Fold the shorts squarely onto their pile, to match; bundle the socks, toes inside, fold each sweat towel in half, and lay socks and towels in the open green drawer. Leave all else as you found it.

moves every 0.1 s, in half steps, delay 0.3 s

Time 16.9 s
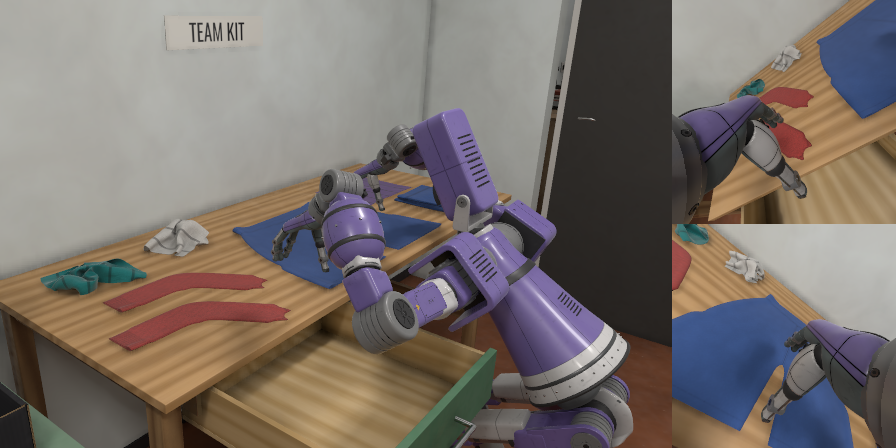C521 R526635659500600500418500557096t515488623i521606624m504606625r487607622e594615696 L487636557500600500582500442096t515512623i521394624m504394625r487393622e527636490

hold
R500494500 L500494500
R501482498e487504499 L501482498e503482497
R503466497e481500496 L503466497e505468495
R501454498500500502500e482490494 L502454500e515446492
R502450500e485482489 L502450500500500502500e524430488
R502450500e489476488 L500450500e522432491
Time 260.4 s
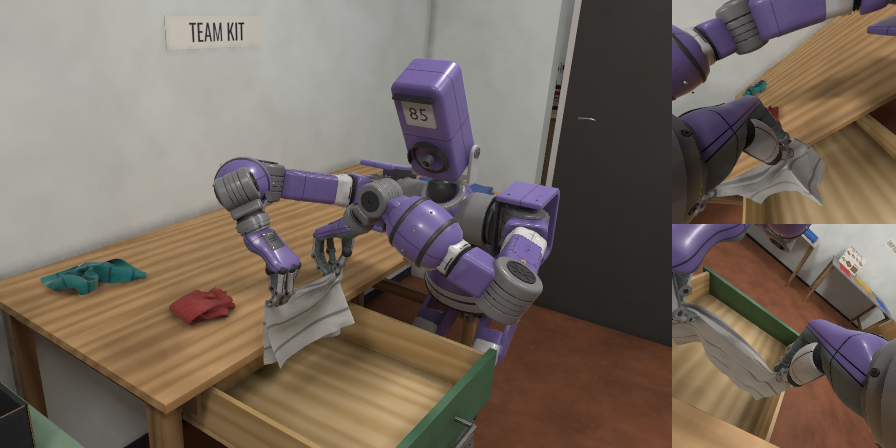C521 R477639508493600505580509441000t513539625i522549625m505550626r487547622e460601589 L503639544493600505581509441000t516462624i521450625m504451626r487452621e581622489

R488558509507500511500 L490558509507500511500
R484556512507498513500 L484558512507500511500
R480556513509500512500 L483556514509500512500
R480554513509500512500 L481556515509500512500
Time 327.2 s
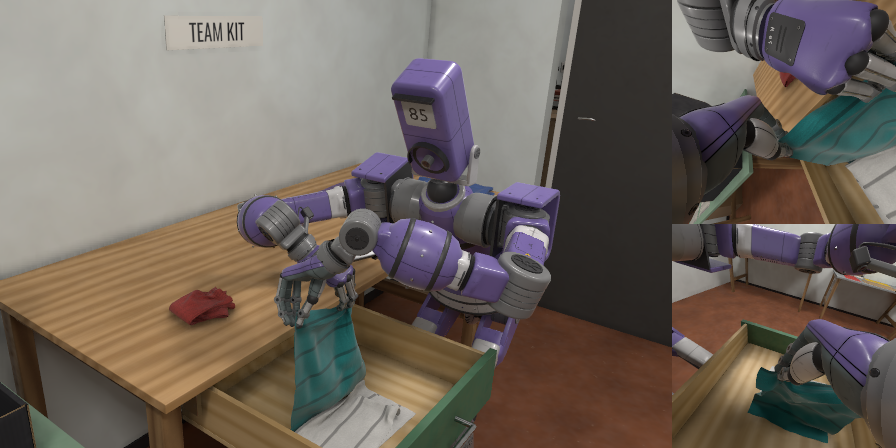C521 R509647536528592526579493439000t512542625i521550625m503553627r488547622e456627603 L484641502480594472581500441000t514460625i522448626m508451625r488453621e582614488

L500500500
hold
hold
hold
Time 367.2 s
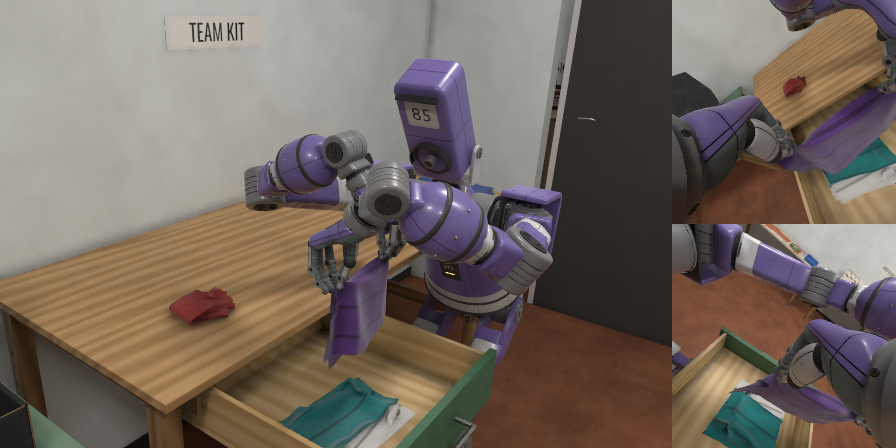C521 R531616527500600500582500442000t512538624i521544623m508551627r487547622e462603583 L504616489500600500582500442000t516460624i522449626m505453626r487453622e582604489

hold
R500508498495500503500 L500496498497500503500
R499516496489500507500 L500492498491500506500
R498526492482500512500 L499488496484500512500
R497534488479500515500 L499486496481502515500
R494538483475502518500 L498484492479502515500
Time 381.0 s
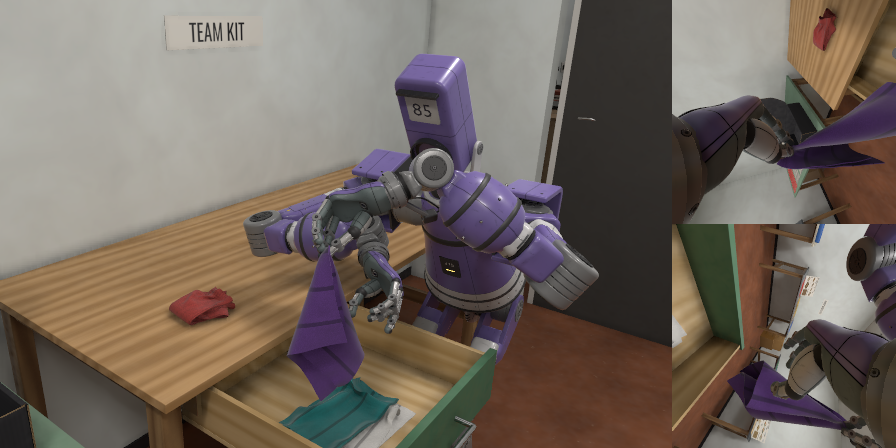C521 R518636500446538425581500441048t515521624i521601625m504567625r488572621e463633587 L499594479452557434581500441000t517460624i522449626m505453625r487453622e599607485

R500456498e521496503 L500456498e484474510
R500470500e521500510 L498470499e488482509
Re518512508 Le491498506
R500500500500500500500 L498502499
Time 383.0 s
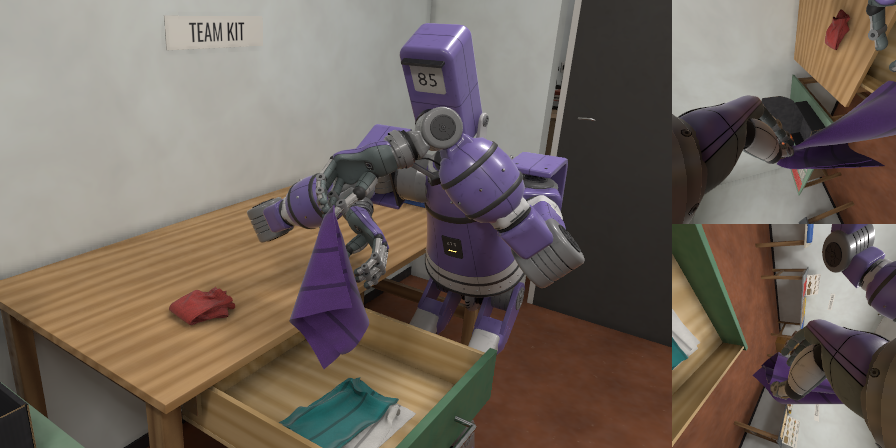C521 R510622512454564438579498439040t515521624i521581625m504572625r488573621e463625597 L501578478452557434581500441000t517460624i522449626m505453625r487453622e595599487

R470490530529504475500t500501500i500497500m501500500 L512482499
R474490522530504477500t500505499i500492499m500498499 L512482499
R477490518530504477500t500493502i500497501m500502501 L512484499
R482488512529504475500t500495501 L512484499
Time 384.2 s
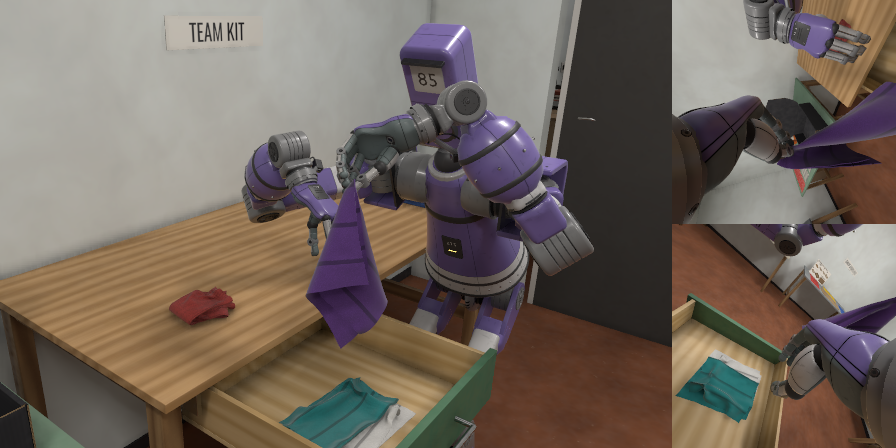C521 R498617524501599489570492429035t515522624i521572626m504572625r488573621e460615599 L509567478449557436578500438000t516460624i522449626m505453625r487453622e598593487

R481494490522510470500 L523480509500506500500
R483496490522510472500 L521480510500506500500
R483496488520510473500 L521480512500506500500
R483498488520510471500 L522480513
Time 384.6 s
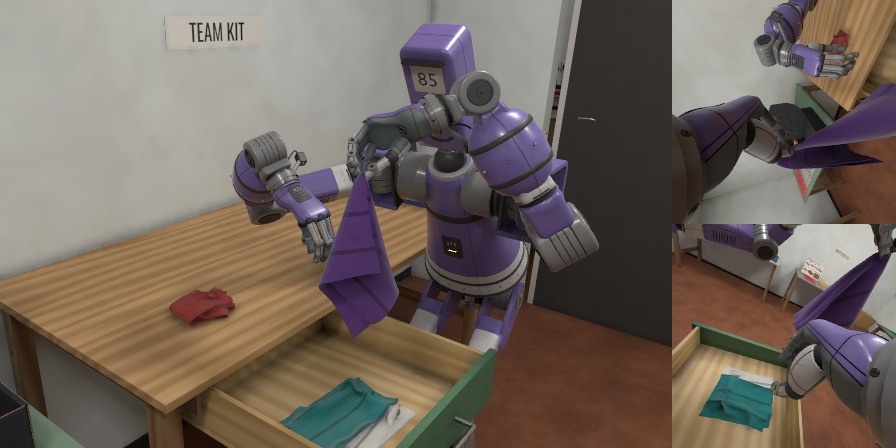C521 R495615523522597504562489422035t515522624i521572626m504572625r488573621e461615595 L514563480446557438576500435000t516460624i522449626m505453625r487453622e600591487

R483498488522510470500 L522480515500506500500
R487498489522510470500 L520480516500506500500
R489500488522510470500 L518482514500506500500
R489502488520512471500 L516482517500506500500
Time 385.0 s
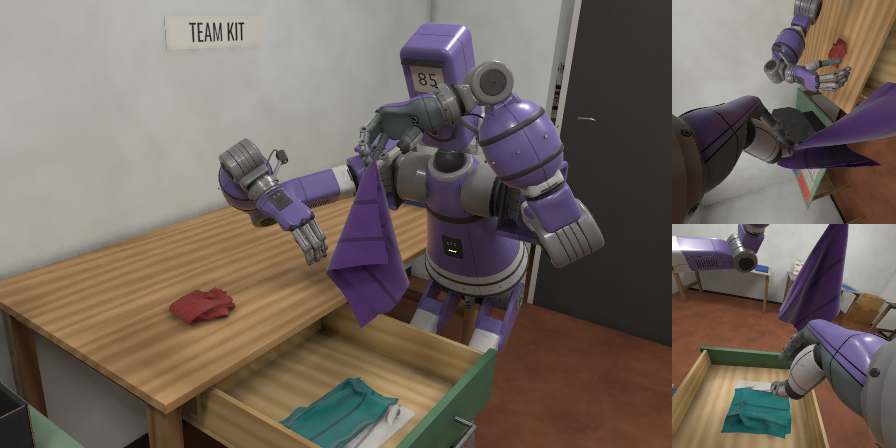C521 R492614521543589516554489417035t515522624i521572626m504572625r488573621e462616592 L518559483444557440573500432000t516460624i522449626m505453625r487453622e602589487

R491502486518512471500 L519482518500508498500
R496502482518512469500 L519480522500508498500
R501504479518512469500 L522480524500508500500
R507504476518512469500 L522480526500508500500
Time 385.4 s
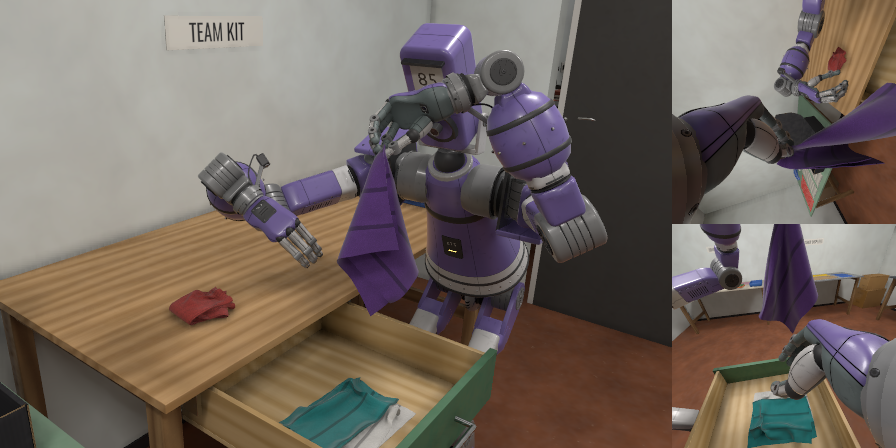C521 R491613518562574524545491411035t515522624i521572626m504572625r488573621e464617589 L522555487441557443570500428000t516460624i522449626m505453625r487453622e603586487

R509504475518512469500 L523480528502508500500
R513504475518512469500 L521482528502508500500
R513504475516512472500 L520484526500508500500
R510502483510508483500 L514488515
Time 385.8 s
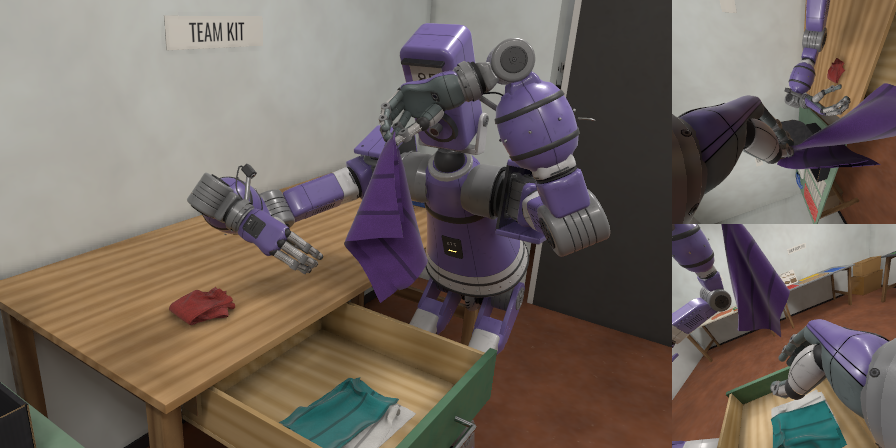C521 R492613514579555527536494407035t515522624i521572626m504572625r488573621e466620586 L526551492438557446565500424000t516460624i522449626m505453625r487453622e603584487

L505496505500502500500
hold
hold
hold
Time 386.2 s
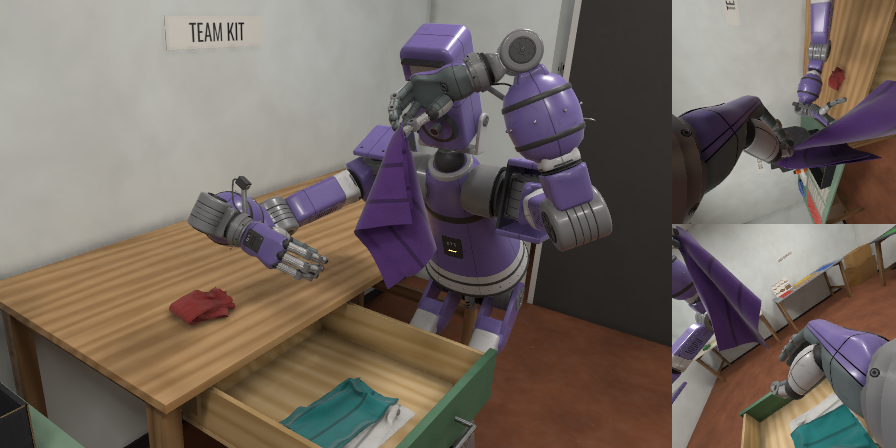C521 R495613510587541526530497405035t515522624i521572626m504572625r488573621e468623584 L529548496436557449563500422000t516460624i522449626m505453625r487453622e604582488

R508502490507506486500e500508502 L507494511500504500500
R516504480515510474500e507520503 L515488519500508500500
R521506477518512469500e511530502 L517488521500508500500
R524504478516512470500e512532506 L514490517500508500500
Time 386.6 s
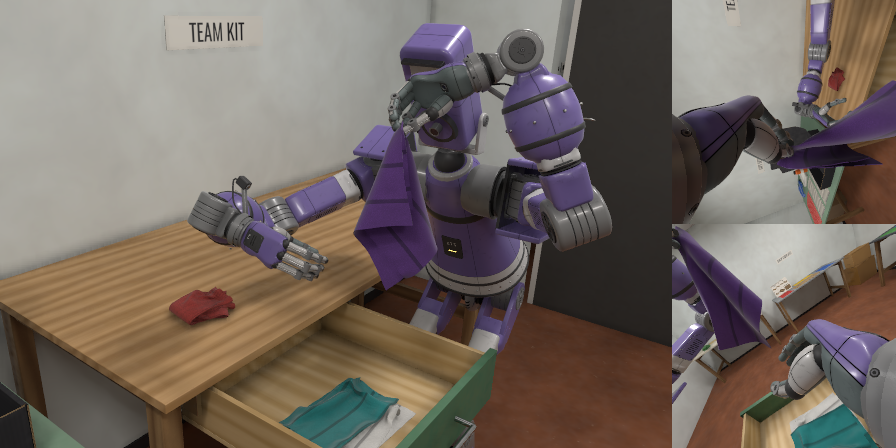C521 R496613509590535525527499404035t515522624i521572626m504572625r488573621e468624585 L530548497435557450561500421000t516460624i522449626m505453625r487453622e604582488

R527506482517512467500 L512492516500506500500
R529508483517512467500 L510494516500504500500
R531508485518512469500 L508496515500504500500
R533510484518512469500 L505496513500506500500
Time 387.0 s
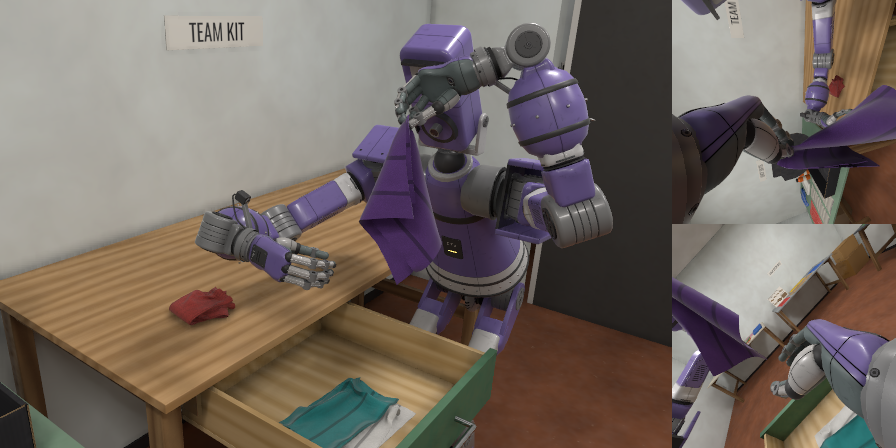C521 R500613505597514520520504402035t515522624i521572626m504572625r488573621e470630586 L533546500433557453557500418000t516460625i522449626m505453625r487453622e604581488

R537510483518514469500 L503496514
R538510485516512470500 L501498512500504500500
R532510488513510475500 L500498510500504500500
R525508492510508481500 L499500506
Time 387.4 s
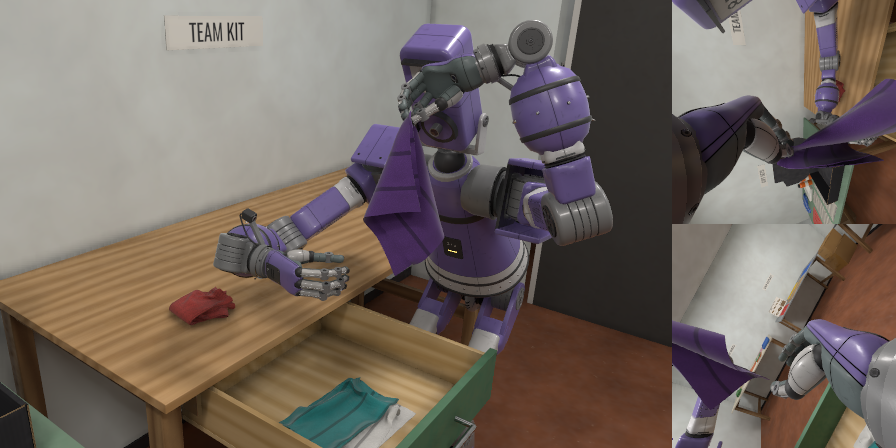C521 R507614501599490512513513402035t515522624i521572626m504572625r488573621e473639589 L534545503432557455555500416000t516460625i522449626m505453625r487453622e604580488

R513504495506504490500
hold
R500500500
hold
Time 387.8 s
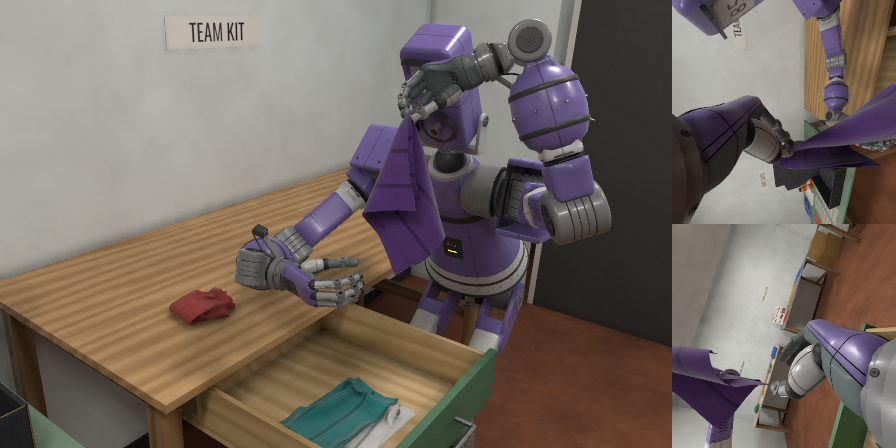C521 R512615499597475505510519402035t515522624i521572626m504572625r488573621e476645591 L534545505431557456553500415000t516460625i522449626m505453625r487453622e604580488

hold
hold
hold
hold
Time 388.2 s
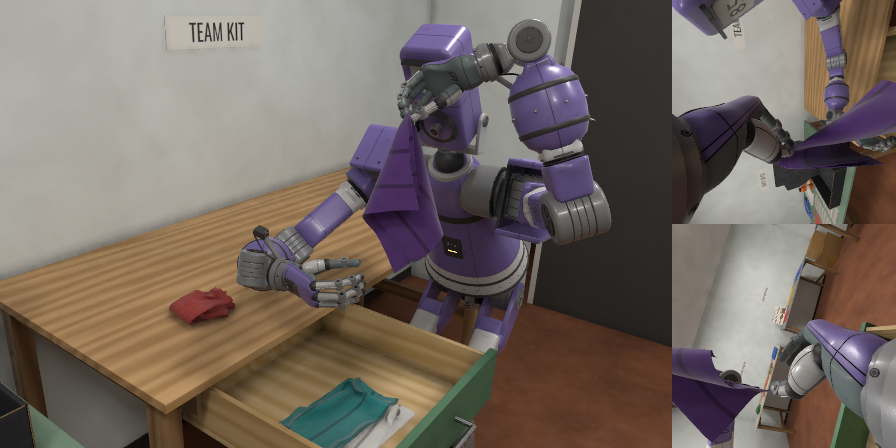C521 R512615499597475505510519402035t515522624i521572626m504572625r488573621e476644591 L534545505431557456553500415000t516460625i522449626m505453625r487453622e604580488

hold
hold
hold
hold
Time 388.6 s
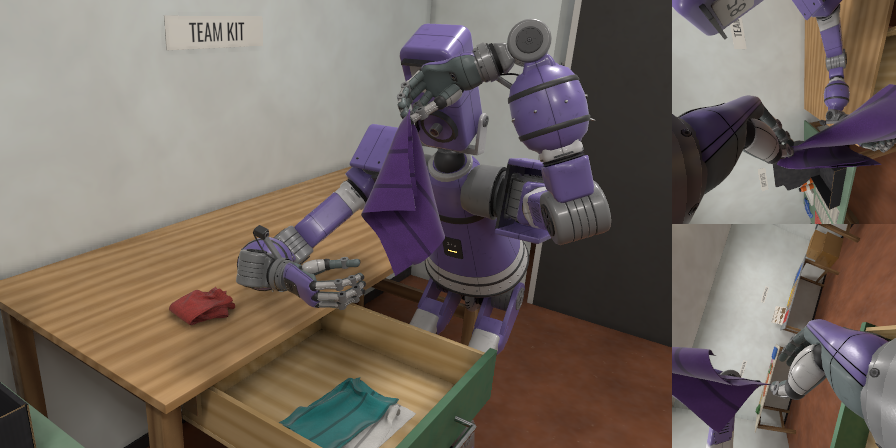C521 R512615499597475505510519402035t515522624i521572626m504572625r488573621e476644591 L534545505431557456553500415000t516460625i522449626m505453625r487453622e604580488

hold
hold
hold
hold
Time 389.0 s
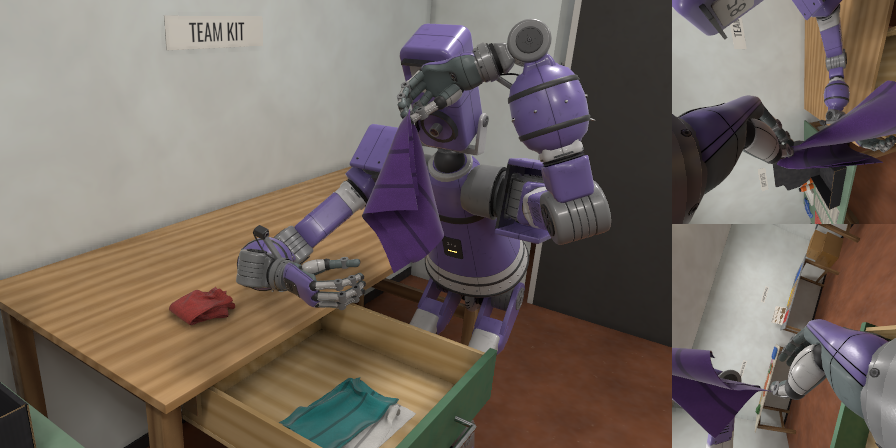C521 R512615499597475505510519402035t515522624i521572626m504572625r488573621e476644591 L534545505431557456553500415000t516460625i522449626m505453625r487453622e604580488

hold
hold
hold
hold
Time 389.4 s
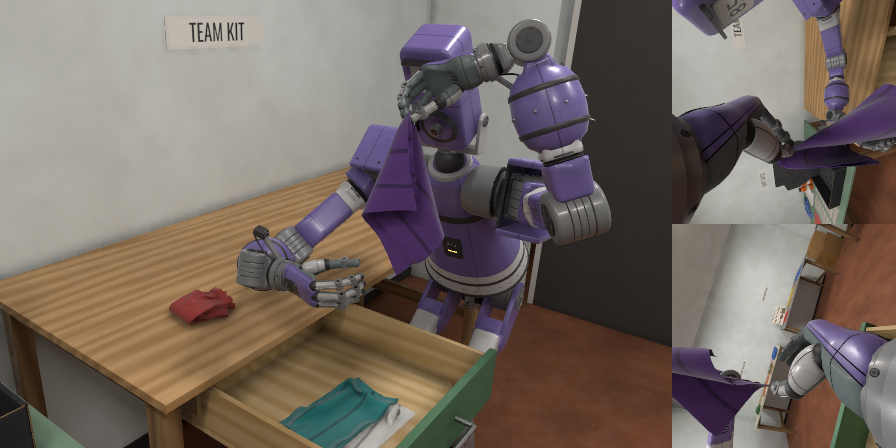C521 R512615499597475505510519402035t515522624i521572626m504572625r488573621e476644591 L534545505431557456553500415000t516460625i522449626m505453625r487453622e604580488

hold
hold
hold
hold
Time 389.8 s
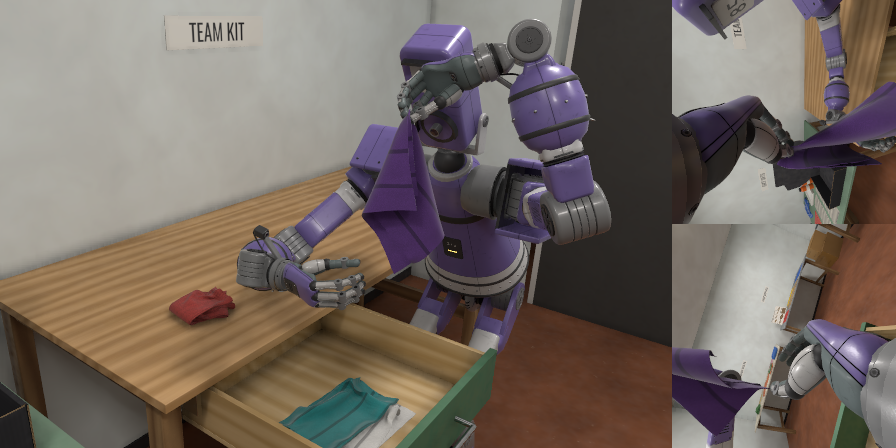C521 R512615499597475505510519402035t515522624i521572626m504572625r488573621e476644591 L534545505431557456553500415000t516460625i522449626m505453625r487453622e604580488

hold
hold
hold
hold
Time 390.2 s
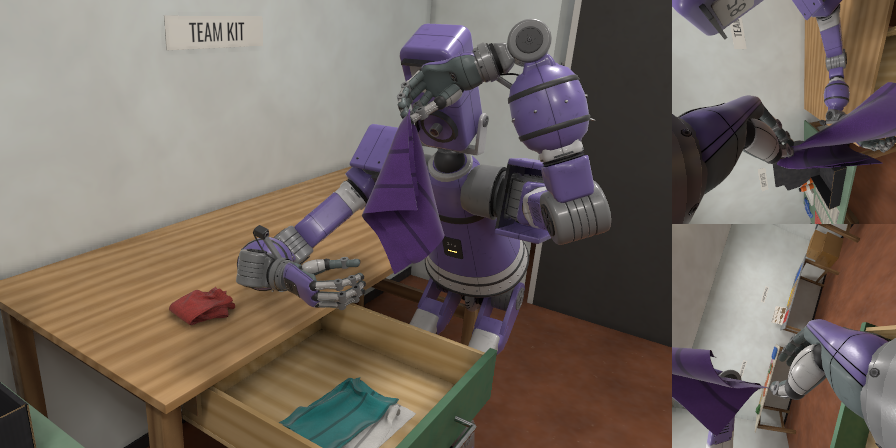C521 R512615499597475505510519402035t515522624i521572626m504572625r488573621e476644591 L534545505431557456553500415000t516460625i522449626m505453625r487453622e604580488

hold
hold
hold
hold
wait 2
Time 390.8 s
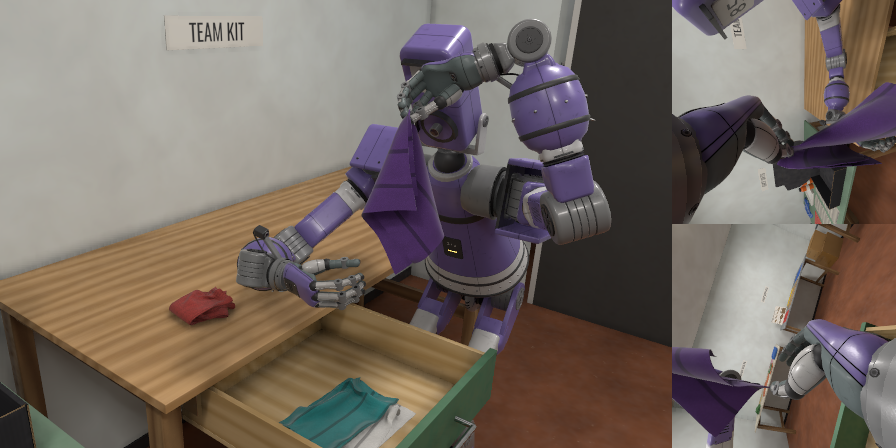C521 R512615499597475505510519402035t515522624i521572626m504572625r488573621e476644591 L534545505431557456553500415000t516460625i522449626m505453625r487453622e604580488

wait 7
R502498501496504501500
R505498505492508502500
R506498509486510503500
R509496510482514502500
R510494510480516503500
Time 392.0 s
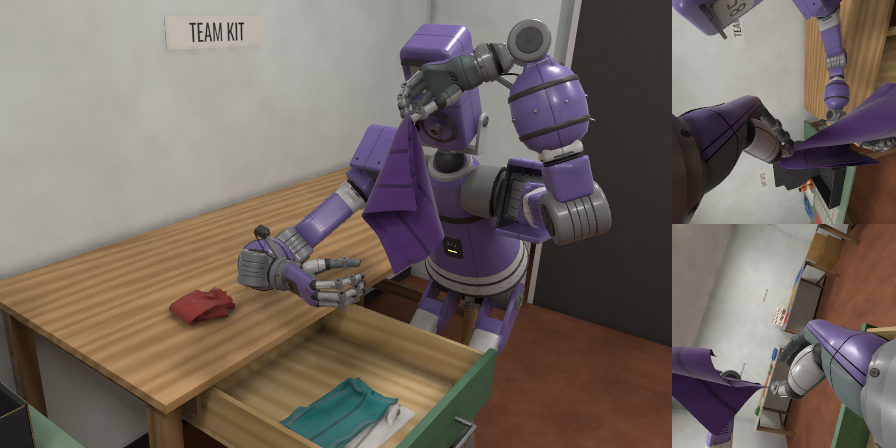C521 R513615499597476503507516402035t515522624i521572626m504572625r488573621e476645592 L534545505431557456553500415000t516460625i522449626m505453625r487453622e604580488

R513494511480516503500
R513496511481514505500
R515494511480514503500
R516494509480514503500e512520518
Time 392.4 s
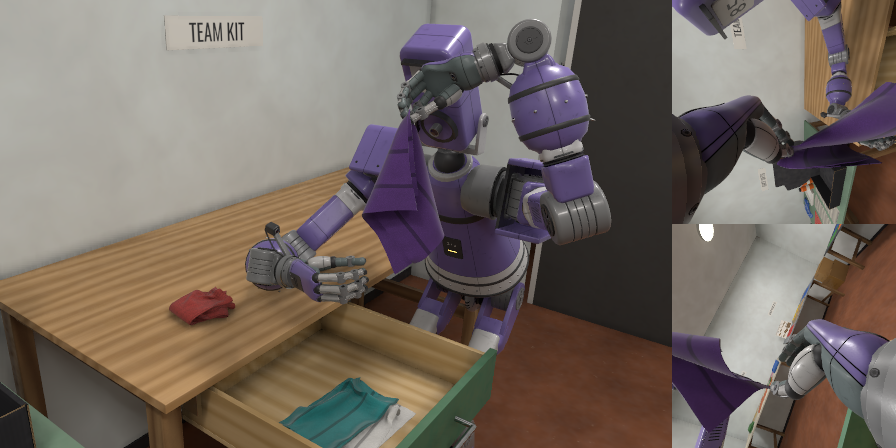C521 R515614501598478496497503400035t515522624i521572626m504572625r488573621e478650597 L534545505431557456553500415000t516460625i522449626m505453625r487453622e604580488

R519494510480514503500e514520517
R521494510482514504500
R524492507484512504500
R531492501
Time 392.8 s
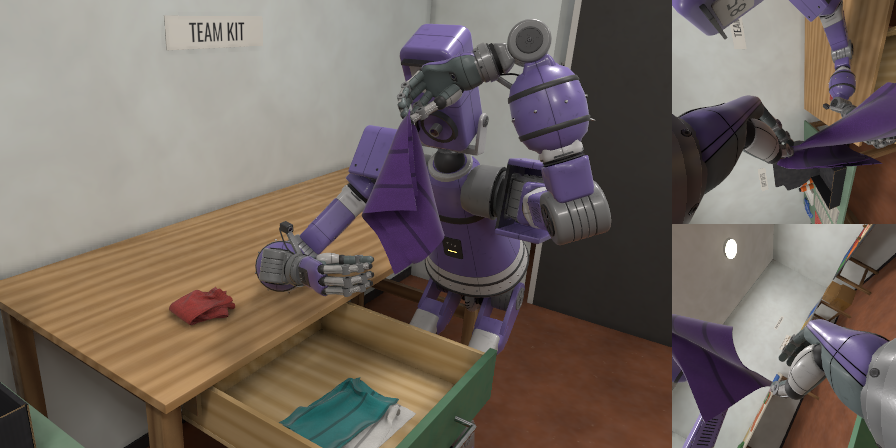C521 R519613503597480488485486402035t515522624i521572626m504572625r488573621e481655601 L534545505431557456553500415000t516460625i522449626m505453625r487453622e604580488

R536492498498502499500
R540492495
R539492493
R533494492
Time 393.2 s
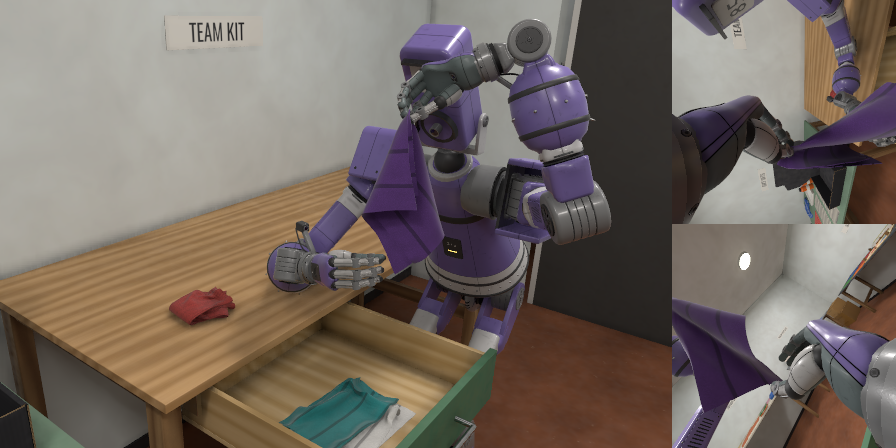C521 R526611503597480484481481404035t515522624i521572626m504572625r488573621e484657602 L534545505431557456553500415000t516460625i522449626m505453625r487453622e604580488

R523496495
R512498497
hold
hold
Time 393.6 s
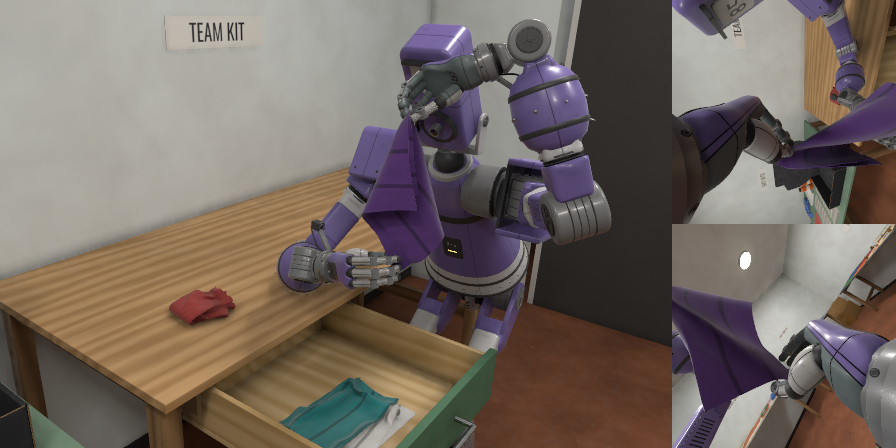C521 R532610502597480484481481404035t515522624i521572626m504572625r488573621e485657599 L534545505431557456553500415000t516460625i522449626m505453625r487453622e604580488

hold
Re492492502
R500500500e473478506
Re459464508
Re457458508
Re461458507
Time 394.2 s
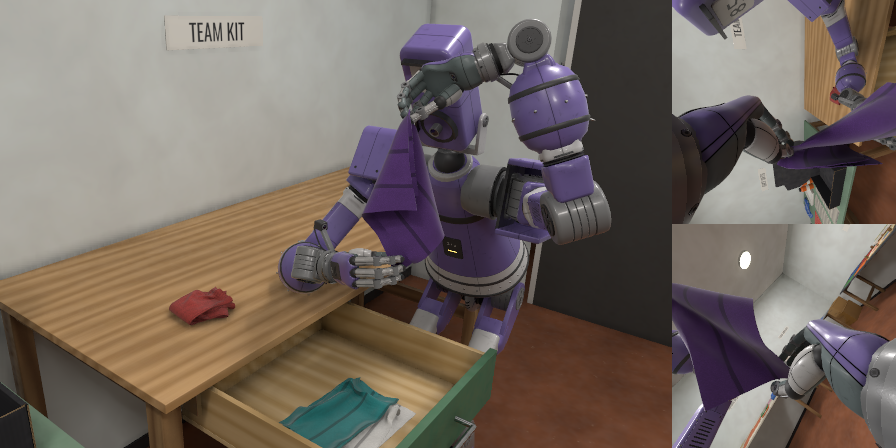C521 R532610502597480485481481404035t515522624i521572626m504572625r488573621e482655600 L534545505431557456553500415000t516460625i522449626m505453625r487453622e604580488

Re466462504
Re470464503
Re474464502
Re478468501
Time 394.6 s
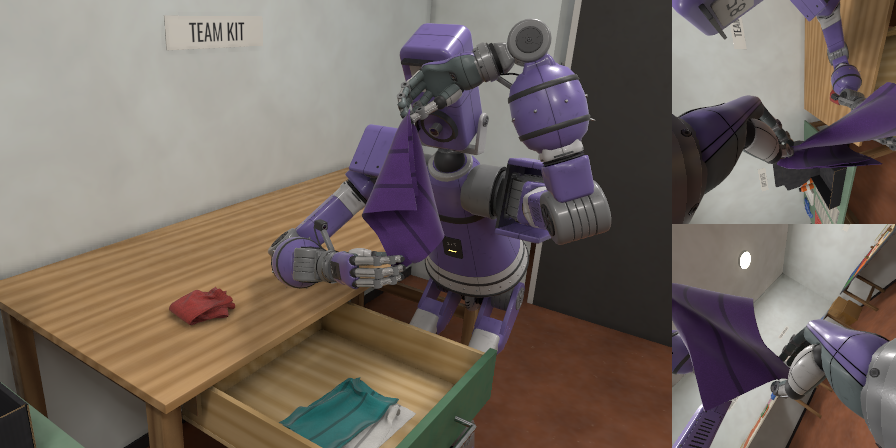C521 R532610502597480484481481404035t515522624i521572626m504572625r488573621e474647601 L534545505431557456553500415000t516460625i522449626m505453625r487453622e604580488

hold
hold
R500500500
hold
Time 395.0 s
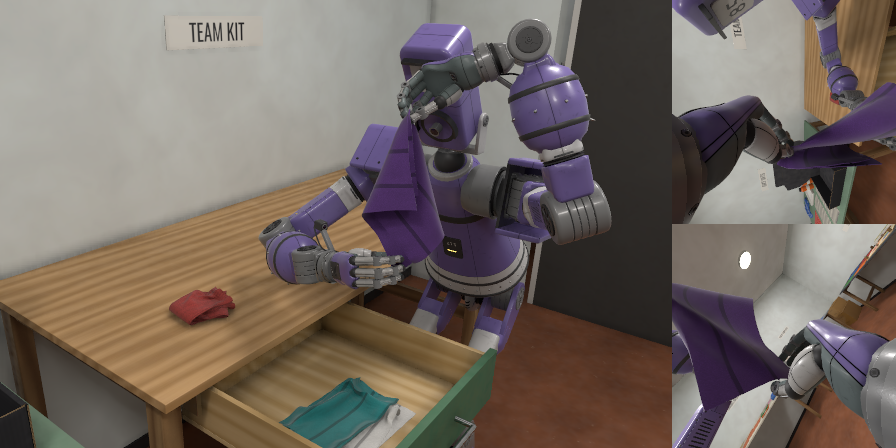C521 R532610502597480484481481404035t515522624i521572626m504572625r488573621e470641601 L534545505431557456553500415000t516460625i522449626m505453625r487453622e604580488

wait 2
Rt500505500i500493500m500495500r500495500
hold
Ri500493499m500495500r500495500
Rt500504500i500493499m500495500r500495500
Ri500494500m500495500r500495500
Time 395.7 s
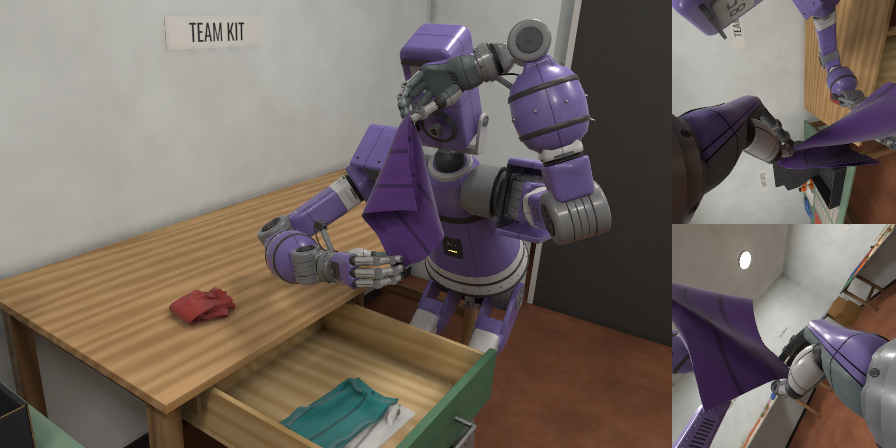C521 R532610502597480484481481404026t515526624i521566626m504568625r488568621e470641601 L534545505431557456553500415000t516460625i522449626m505453625r487453622e604580488

Rt500504500m500495500r500495500
Rt500504500i500495500m500495500r500495500
Rt500504500i500494500m500495500r500495500
Rt500504500i500494500m500494500r500495500
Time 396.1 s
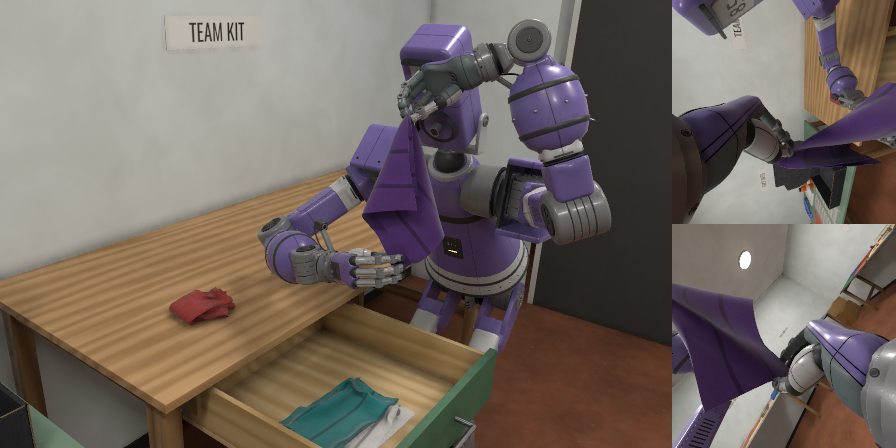C521 R532610502597480484481481404017t515529624i521560626m504563625r488563621e470641601 L534545505431557456553500415000t516460625i522449626m505453625r487453622e604580488

Rt500504500i500494500m500494500r500495500
Rt500504500i500495499m500494499r500495500
Rt500504500i500493498m500494499r500495500
Rt500505500m500495500r500495500
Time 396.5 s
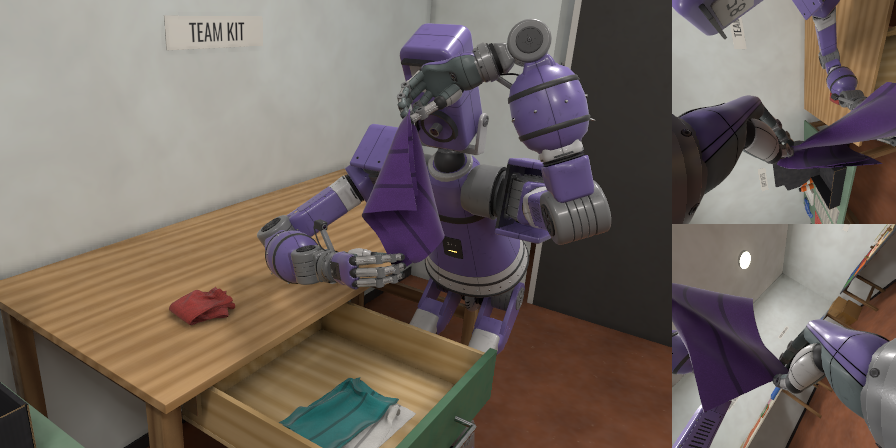C521 R532610502597480484481481404006t515534624i521553626m504556626r488557622e470641601 L534545505431557456553500415000t516460625i522449626m505453625r487453622e604580488

Rt500505500m500496500r500495500
Rt500506500i500497499m500496500r500495500
Rt500508499
Rt500510497i499495498m500498499
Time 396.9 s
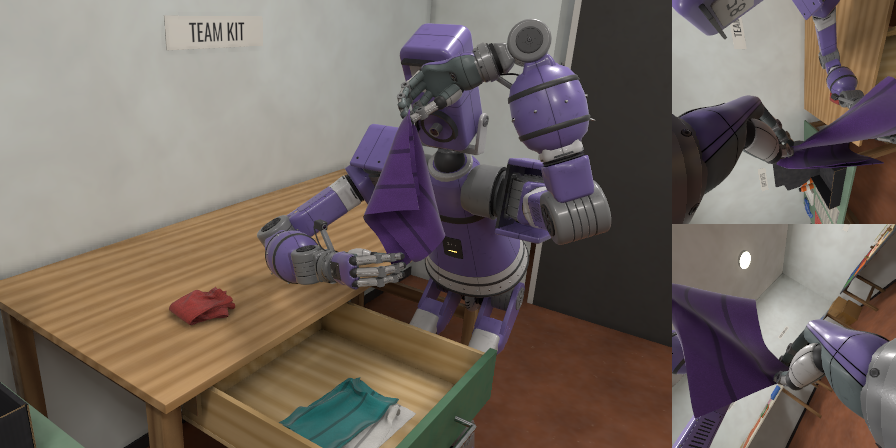C521 R532610502597480484481481404000t515536625i521550625m504550625r488550622e470641601 L534545505431557456553500415000t516460625i522449626m505453625r487453622e604580488

Rt502523491i498487495m501494497
Rt503533484i497480491m501490495
Rt504536481i498478489m501489494
hold
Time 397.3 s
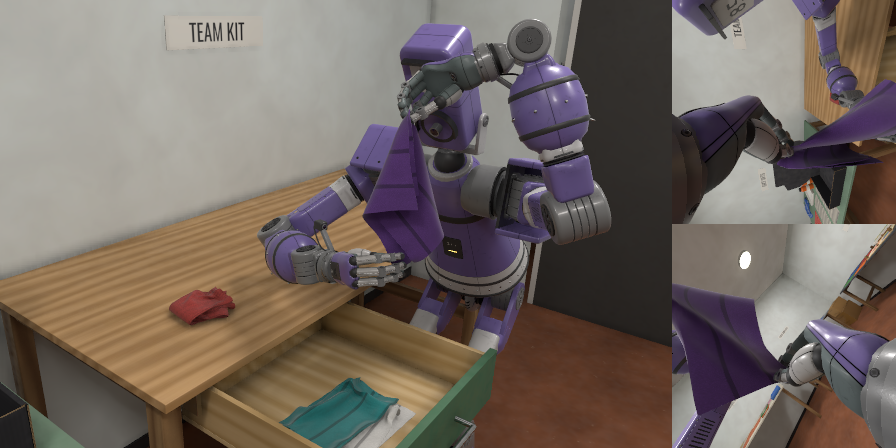C521 R532610502597480484481481404000t516539625i521551626m504548626r488547622e470641601 L534545505431557456553500415000t516460625i522449626m505453625r487453622e604580488

hold
Rt503534482
hold
hold
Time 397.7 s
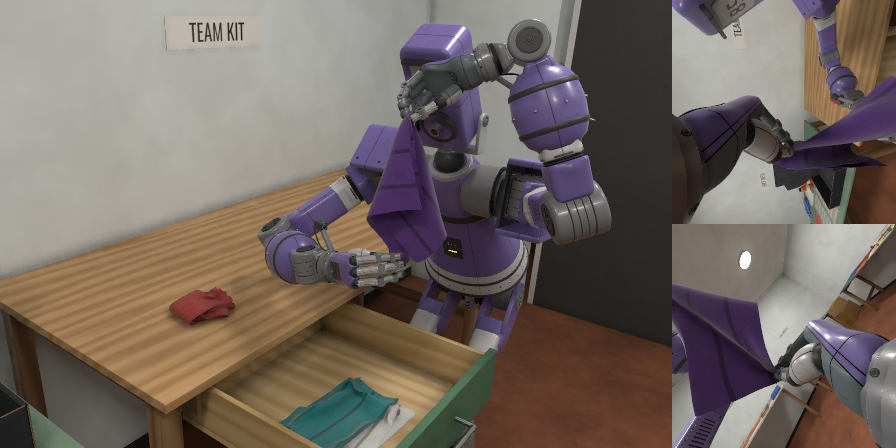C521 R532610502597480484481481404000t517541624i521550626m507547625r488547622e470641601 L534545505431557456553500415000t516460625i522449626m505453625r487453622e604580488

Rt502534482i498478489
hold
hold
hold
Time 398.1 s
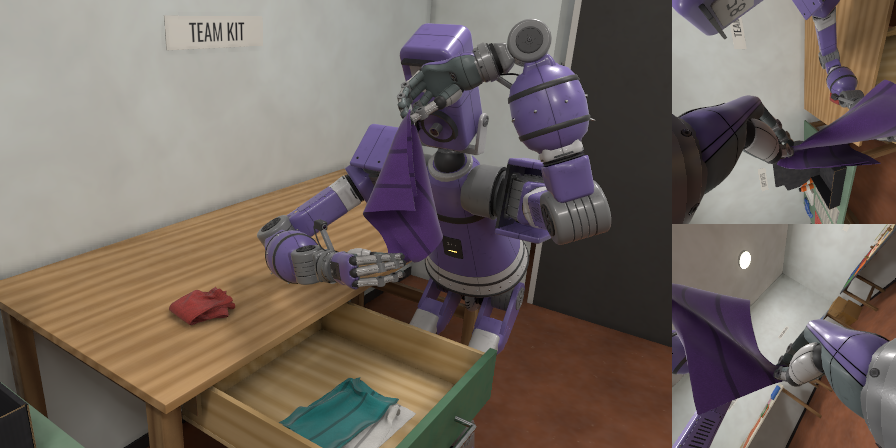C521 R532610502597480484481481404000t518541624i521551626m507546625r488547622e470641601 L534545505431557456553500415000t516460625i522449626m505453625r487453622e604580488

hold
hold
hold
hold
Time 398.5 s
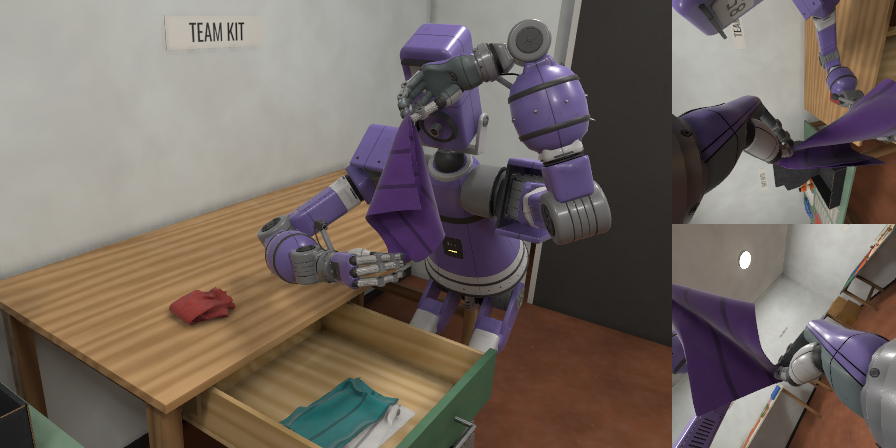C521 R532610502597480484481481404000t518541624i521551626m507546625r488547622e470641601 L534545505431557456553500415000t516460625i522449626m505453625r487453622e604580488

hold
hold
hold
hold
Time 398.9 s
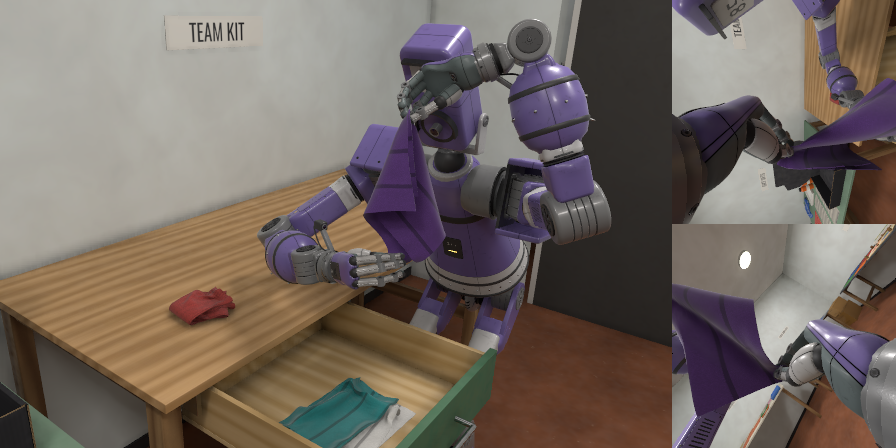C521 R532610502597480484481481404000t518541624i521551626m507546625r488547622e470641601 L534545505431557456553500415000t516460625i522449626m505453625r487453622e604580488

hold
hold
hold
R493496497497500507500
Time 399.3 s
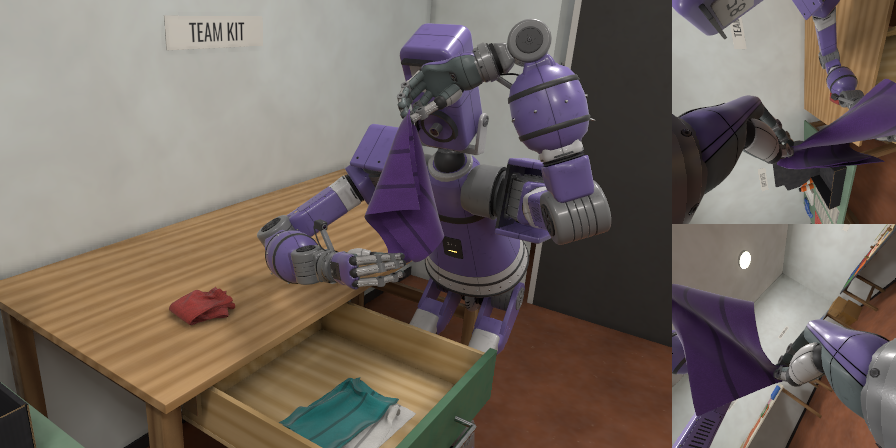C521 R532610502597480484481481404000t518541624i521551626m507546625r488547622e470641601 L534545505431557456553500415000t516460625i522449626m505453625r487453622e604580488

R486492493493498516500 L501502498500498500500
R481486488491496525500 L503506495500496500500
R476482485490496529500e487466478 L503508495500496500500
R474478484489496533500e490468476 L503510495500496502500
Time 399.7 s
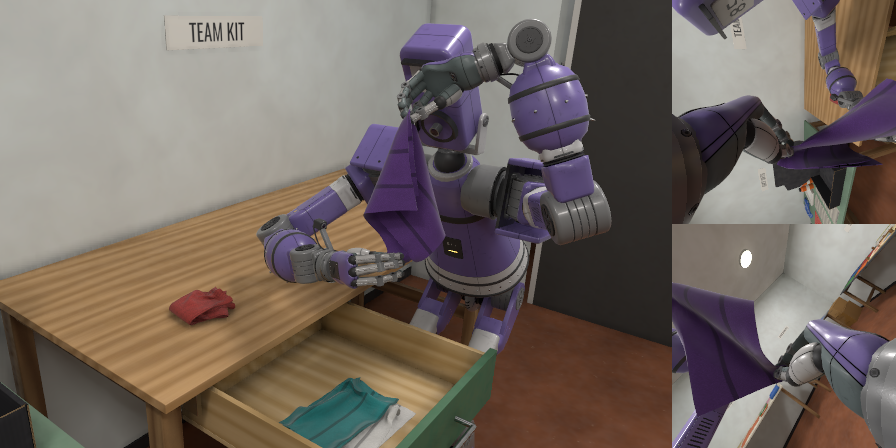C521 R531609501598485485482478404000t518541624i521551626m507546625r488547622e469639601 L534545505431557456554500416000t516460625i522449626m505453625r487453622e604580488

R474478484487496534500e494470475 L503512495499494502500
R473478482487496534500e494468473 L503514495498494500500
R474480484489496533500e494464473 L501516498500494500500
R476480483489496533500 L501518498500496500500
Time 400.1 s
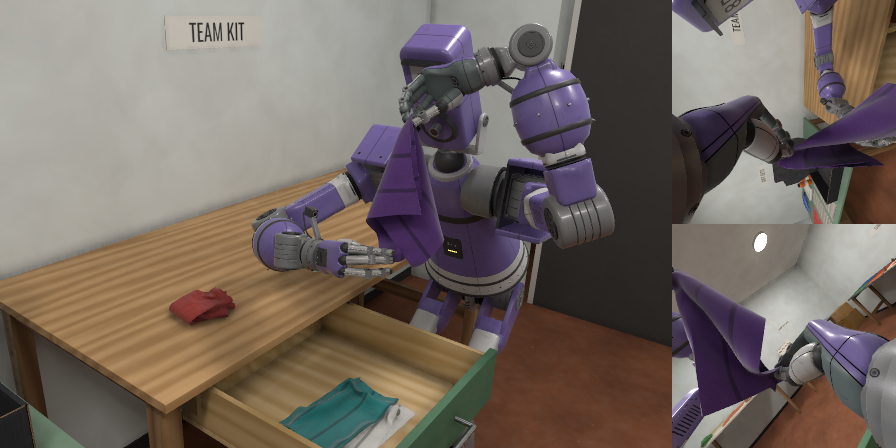C521 R526606498599506489491468406000t518541624i521551626m507546625r488547622e466632596 L534547504432557453557500418000t516460625i522449626m505453625r487453622e606582488

R476478483487496534500 L501518498500496500500
R476480485487496534500 L500520498500494500500
R476478485487496534500 L500522498500494500500
R476478485489496533500 L500522498498494500500
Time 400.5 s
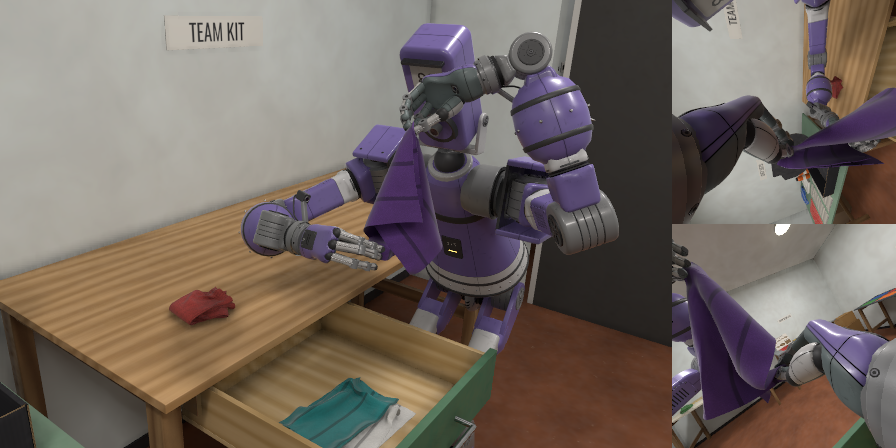C521 R520603494595529490503459409000t518541624i521551626m507546625r488547622e465624590 L535551503434556450560500420000t516460625i522449626m505453625r487453622e607585487

R478478485489496533500 L500522498
R478478485487496534500 L498524500500496502500
R478478485487496534500 L496528501500494502500
R476478485487496534500 L496534501500494500500
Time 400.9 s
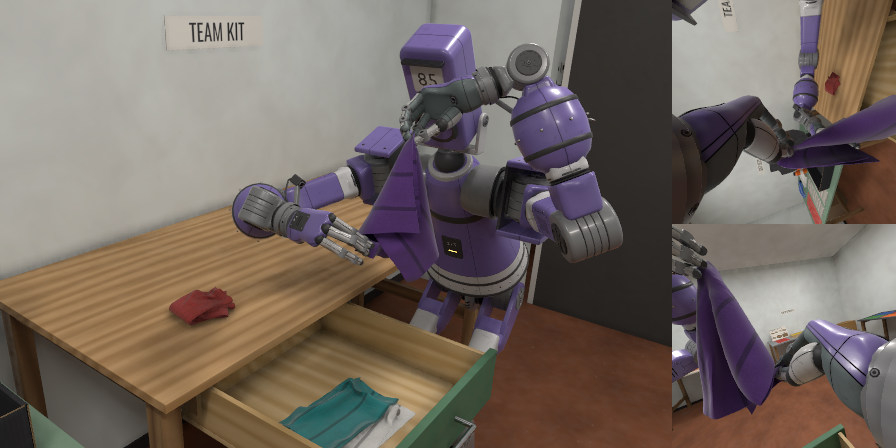C521 R515599491586550490516454413000t518541624i521551626m507546625r488547622e465615585 L535555502436556447563499422000t516460624i522449626m505453625r487453622e609588486

R476476485489496533500e506448480 L496536501500494500500
R478476483489496533500 L496540501500494500500
R478476483487496534500 L495542503
R478480485487496534500 L495544503500496500500
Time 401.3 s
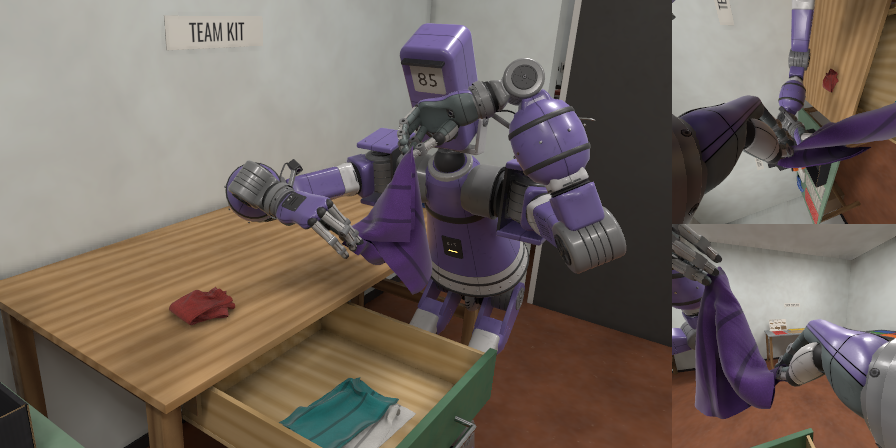C521 R509595488572568487530452418000t518541624i521551626m507546625r488547622e466606580 L534562503438555445566500425000t516460624i522449626m505453625r487453622e611593486

R478480487489496533500 L493546504500494500500
R480480486489496533500 L493548504500494500500
R480478486487496534500 L493546504498496500500
R483478488488496536500 L492546502498496500500
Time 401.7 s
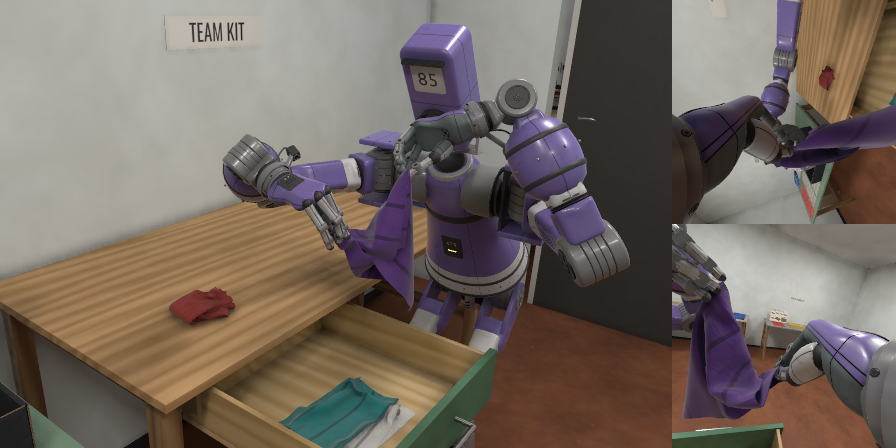C521 R504591484554582483544454423000t518541624i521551626m507546625r488547622e469596575 L533571503440555442569500428000t516460624i522449626m505453625r487453622e613599485

R485480487487496534500 L493546504500494500500
R487482489489496533500 L493546504500494502500
R485484489489496533500 L490544502500494502500
R488484491487496534500 L490544502500496500500
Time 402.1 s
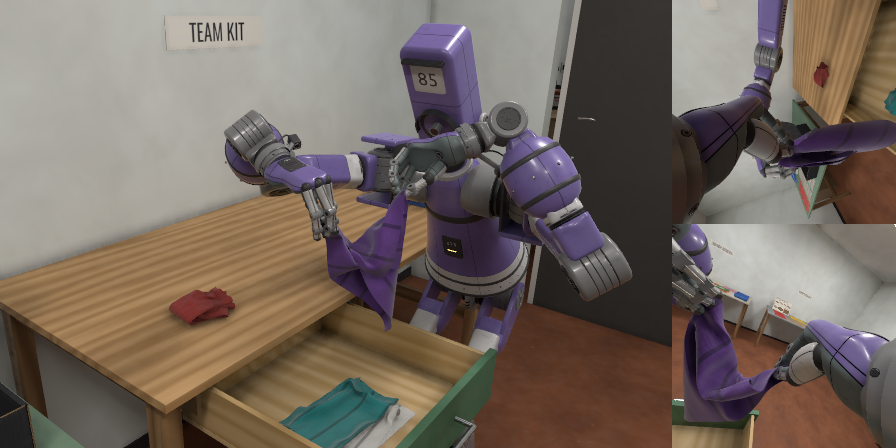C521 R499587481531592475558461429000t518541624i521551626m507546625r488547622e472588572 L531582504442555439572500431000t516460624i522449626m505453625r487453622e616605486

R488484491487496534500 L488544503500496500500
R490484492487496534500e506468501 L486544501498494500500
R490486492489496533500 L486544501498494500500
R490486492487496534500 L484546502500494500500
